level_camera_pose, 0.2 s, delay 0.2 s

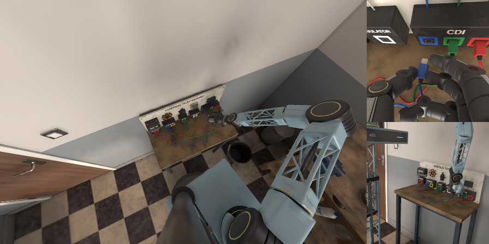R 245 1063 513, -40 80 46, 87 17 46, 11, tips 0 -30 180, 30 11 178, 0 4 170, -30 -25 119. Base. Head 56 66. Camera 1132, 0 91 40, 100 0 0
R561766378460580546587517546011t500500500i500500500m500500500r500500500 B500500500 E500500

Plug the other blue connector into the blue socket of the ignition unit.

R560768381458580544585517550000t500517496m500482490
